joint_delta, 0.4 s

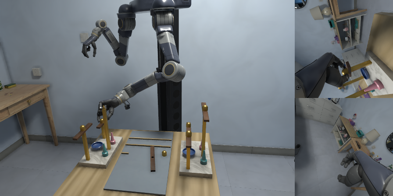R joints 86 31 -46 135 47 -113 -2, 331 -330 393, 0 0 -100, 100 0 0, 30, tips 15 24 125, 24 70 126, 7 69 125, -10 40 66, -21 39 59. L joints 65 35 -133 83 -53 -61 39, 482 200 128, 60 67 -44, -74 67 0, 6, tips 16 -33 123, 15 -63 125, 7 -44 65, -10 -41 58, -21 -40 52. Torso joints 741. Base. Camera 803 1185 605, -49 -80 -34, -84 54 -5

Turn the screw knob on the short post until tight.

R499500500500500500501499i500500500m500500500r500500500l499500500 L504514488505498515509494t500487496i502515495m500499498r499499499l500499499 B500500500
